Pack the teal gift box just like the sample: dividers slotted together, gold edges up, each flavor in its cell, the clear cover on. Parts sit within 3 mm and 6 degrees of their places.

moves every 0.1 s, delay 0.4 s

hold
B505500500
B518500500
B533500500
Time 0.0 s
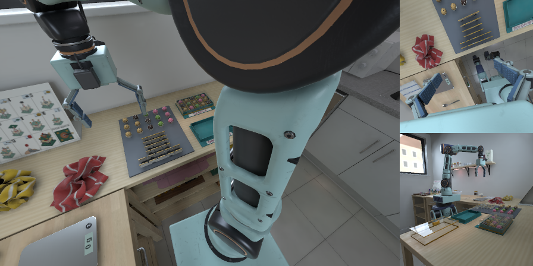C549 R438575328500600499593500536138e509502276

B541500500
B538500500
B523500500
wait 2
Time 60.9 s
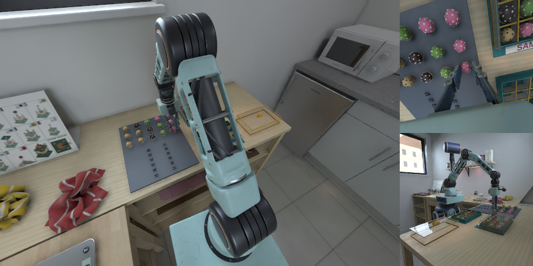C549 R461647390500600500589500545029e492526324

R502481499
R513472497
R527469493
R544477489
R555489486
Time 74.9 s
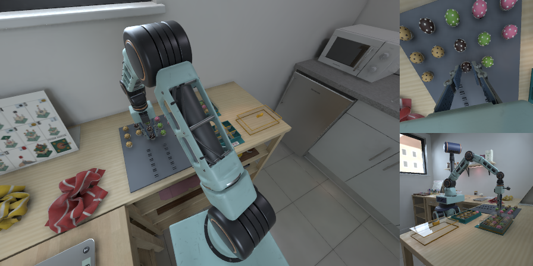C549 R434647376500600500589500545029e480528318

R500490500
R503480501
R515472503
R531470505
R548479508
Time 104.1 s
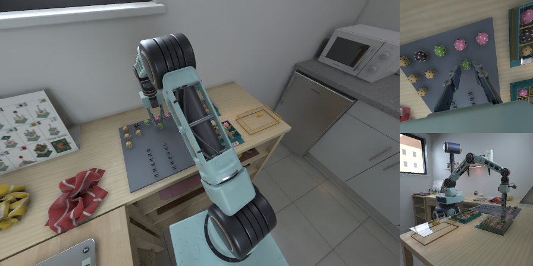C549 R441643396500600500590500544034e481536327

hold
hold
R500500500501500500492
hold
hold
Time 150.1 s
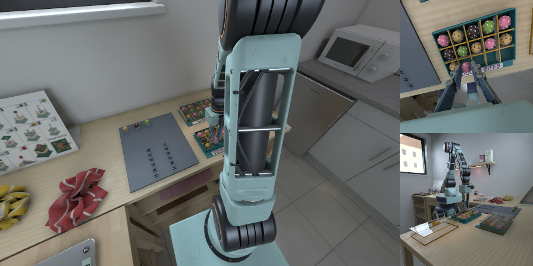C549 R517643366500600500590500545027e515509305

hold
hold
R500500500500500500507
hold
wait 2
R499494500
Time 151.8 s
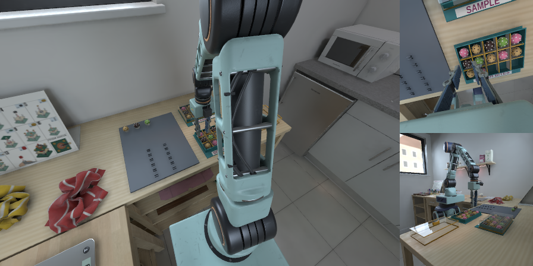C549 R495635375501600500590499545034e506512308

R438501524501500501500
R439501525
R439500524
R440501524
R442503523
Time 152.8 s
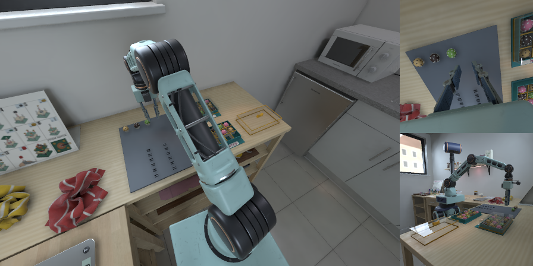C549 R426636400501600499590500545034e474545330

R501504500
hold
hold
R500500501
hold
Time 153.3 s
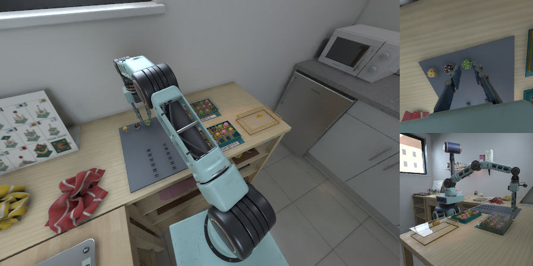C549 R421641403500600500590500545034e471552333

hold
hold
R501505499
R501510499501501500500
R500512500
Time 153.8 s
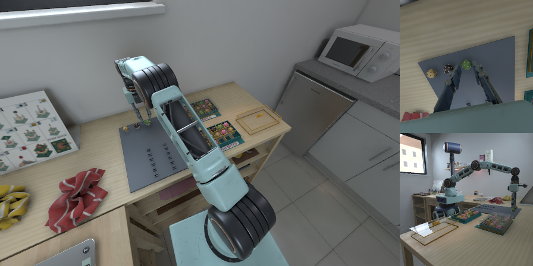C549 R421641403500600500589500545034e471552333

R500510500
R500509500
R500506500
R500503500
hold
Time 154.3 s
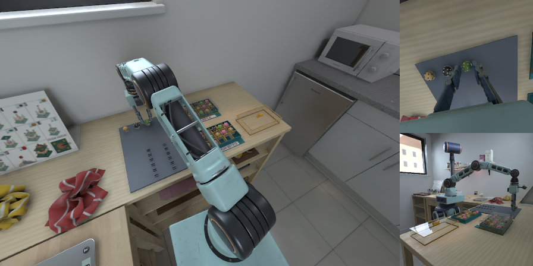C549 R421646403500600501590500544034e470553333

hold
R500500500500500500492
hold
hold
hold
hold
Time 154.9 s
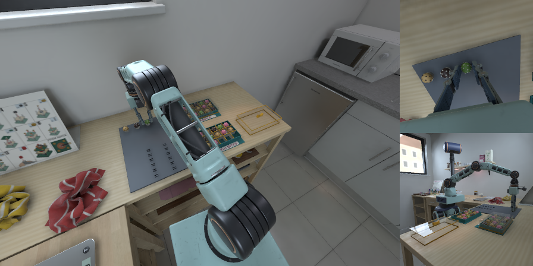C549 R421647403500600501590500544032e470553333

hold
hold
R500490500
R502480500
R514471496
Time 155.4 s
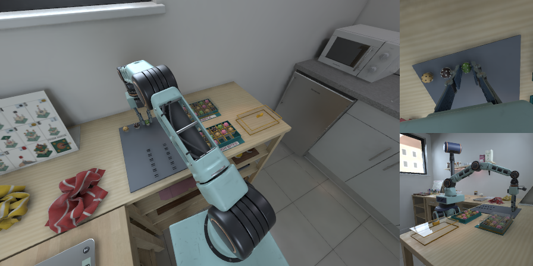C549 R421647403500600501590500544028e470553333

R529470491
R545477486
R557489482499500499500
R562496481
R562499481
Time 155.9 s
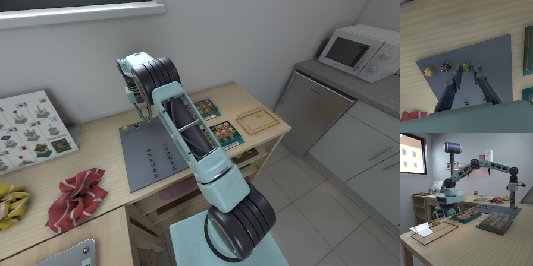C549 R427637401500600501590500544027e475543329

R561500480
R562500480
R561500481
R560500481
R560500481
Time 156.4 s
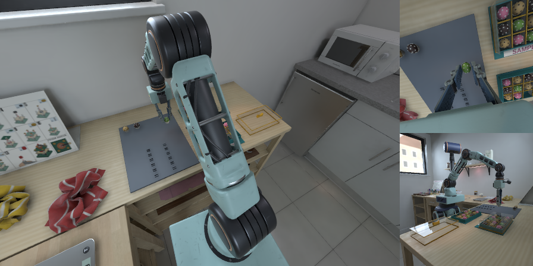C549 R460634391500600501590500544027e492522319

R561500481499499499500
R560500481
R560500481
R558501482
R554504483499500499500
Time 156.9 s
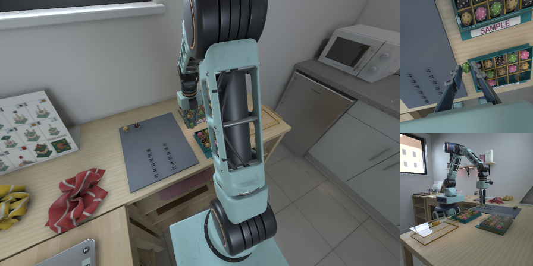C549 R497634380500600501589500545027e508512310

R541508487
R526511492
R513510496
R504508499
R500505500
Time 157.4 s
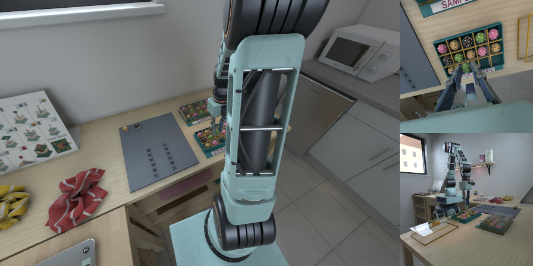C549 R524636372500600501589500545027e518509304

R499503500
R500502500
hold
hold
hold
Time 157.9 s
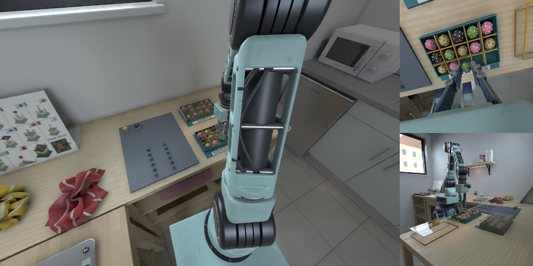C549 R526639371501600500589499545027e519510306

R499507501
R499514501
R500514500
R500509499
R500504500
hold
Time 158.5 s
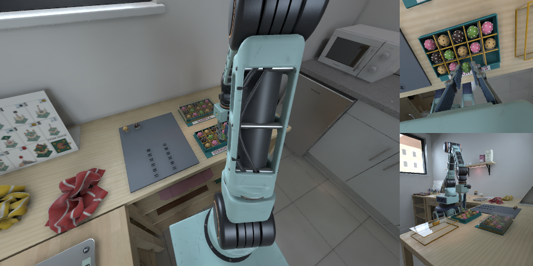C549 R526643371501600500589499545027e518511308

hold
hold
R500500500500500500507
hold
hold
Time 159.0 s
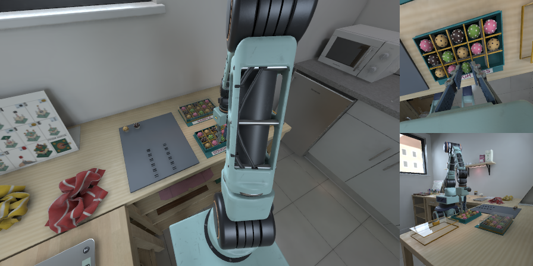C549 R526645371501600500589499545027e518512310

hold
R500495500
R499486500
R488480502
R470478505
R455484507
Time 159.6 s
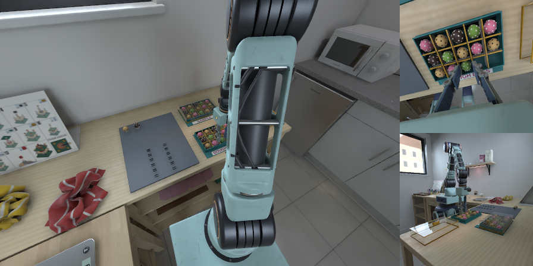C549 R526645371501600500589499545034e518511309

R446492508
R441497509
R440500509
R441500508500500501500e476508508
R440500508
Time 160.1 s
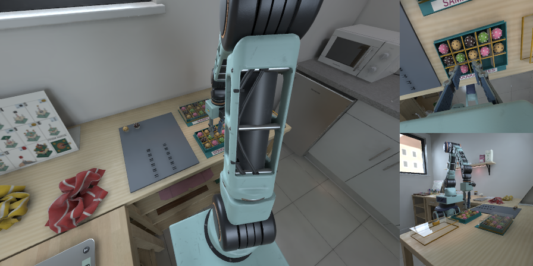C549 R512635373501600500589499545034e513510305

R440500509
R442501509
R440501509
R440500509
R440500509501501501500
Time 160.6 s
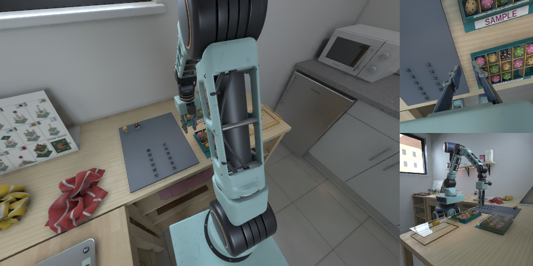C549 R475635378501600500590499545034e500514310

R440500509
R441500509
R440500509
R440501509
R439501509
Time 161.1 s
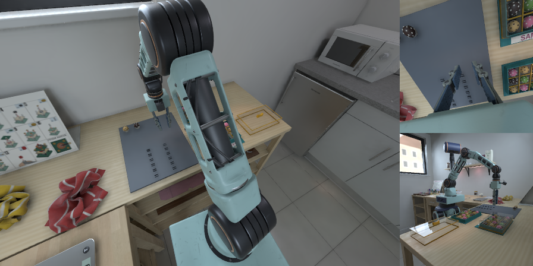C549 R442635383501600500590499544034e484525317

R441502509
R446503509
R454505508
R466508507
R479510504
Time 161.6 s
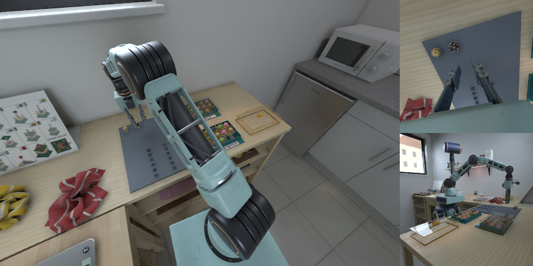C549 R410635387501600499590499544034e466545324

R491509503
R498506502
R500504501
hold
R500501501
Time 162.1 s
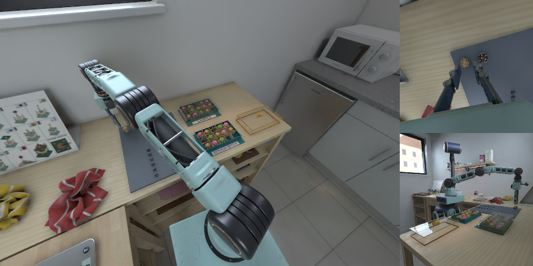C549 R394640389501600499590499544034e457568328

R500500501
hold
hold
R501507500
R501514499
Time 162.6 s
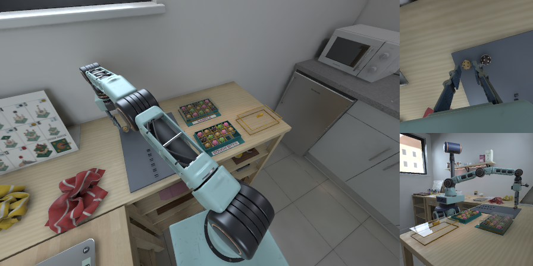C549 R394641389500600500590500544034e457567328

R501514500
R500510500501500501500
hold
R500501500
hold
hold
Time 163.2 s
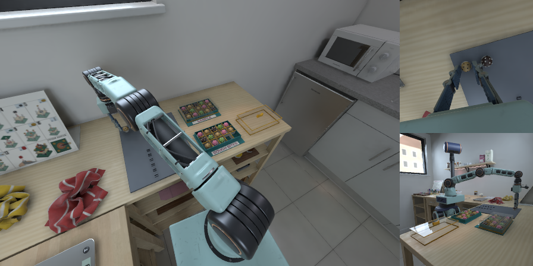C549 R395647389500600500590500544034e457567327

R500500500500500500492
hold
hold
hold
hold
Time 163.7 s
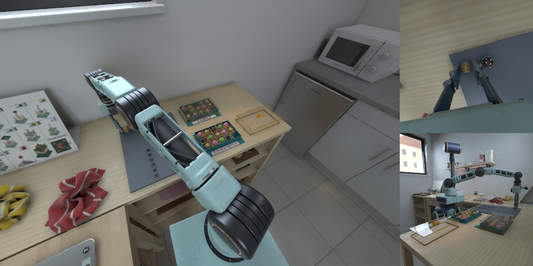C549 R395647389499600501590500544034e457566327

hold
hold
R500490500
R503479500
R517471498
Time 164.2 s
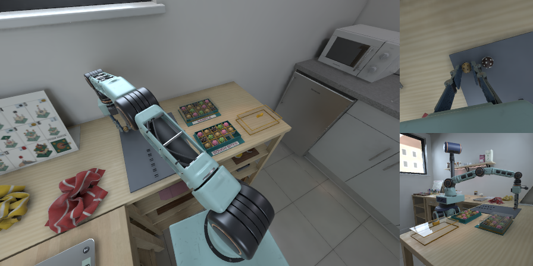C549 R394647389499600501590500544028e457566327

R534470496
R550477495
R560490493
R566498493499500499500
R566499492
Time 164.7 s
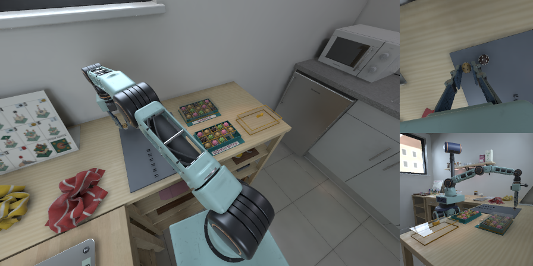C549 R402636389499600501590500544027e462552325

R565500492
R565501492
R566501493
R565500493
R565500493499499499500
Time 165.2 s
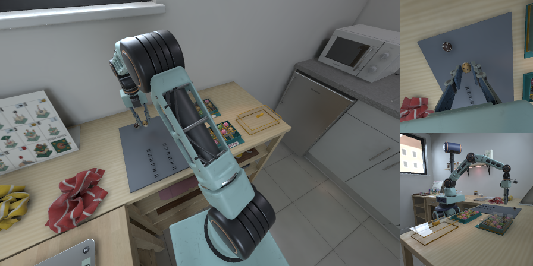C549 R436633385499600501590501544027e482527318

R564500493
R565500493499500499500
R564500493
R564500493
R565500493
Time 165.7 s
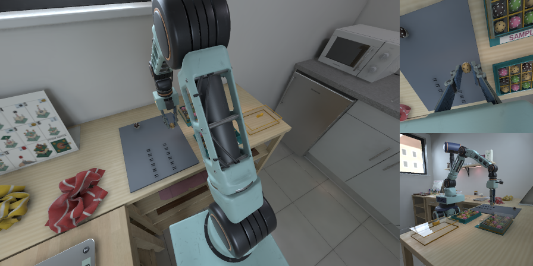C549 R469634382499600501589500545027e499516312

R564499494499500499500
R565500493
R563502493
R557504494
R544507495
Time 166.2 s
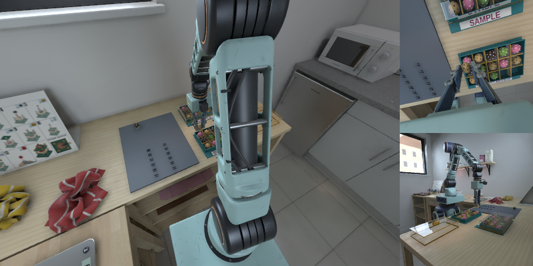C549 R508633379499600500590501545027e513511308

R528510497
R513511499
R504509500
R500505501500500499500
R499502500
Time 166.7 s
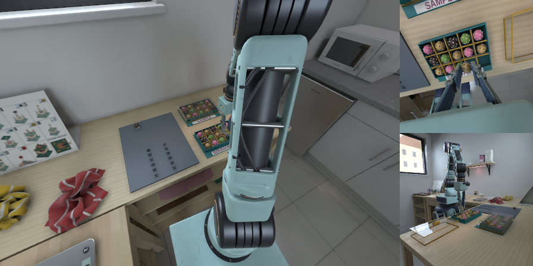C549 R535636376499600500590501545027e522511308

R499501500500500499500
hold
hold
R500507500
R500514500
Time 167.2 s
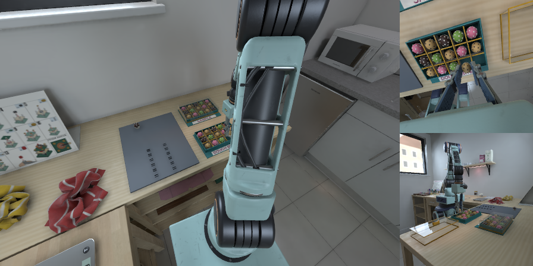C549 R536639376500600500590500544027e522512310

R500514500
R500510500
R500505500
hold
hold
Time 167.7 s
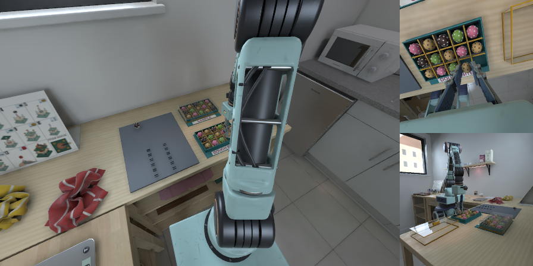C549 R536644376501600500590500544027e522513313

R500500500500500500506
R500500500
hold
hold
R500498500
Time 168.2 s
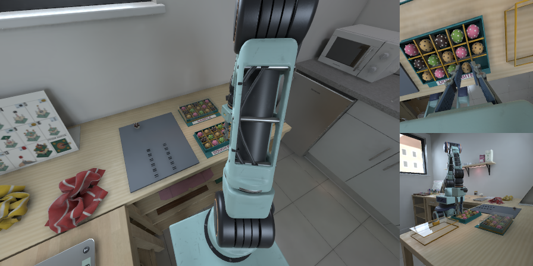C549 R536645376501600500590499544028e522514314

R499489500
R494480501
R476477504
R457480507
R445488509500500500500
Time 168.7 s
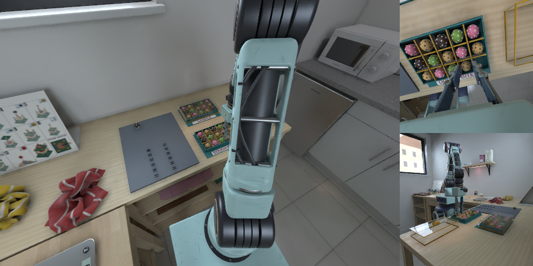C549 R536643376501600500590500544033e522513312

R439495510
R436500511
R436500511
R436500511
R438500510501500501500
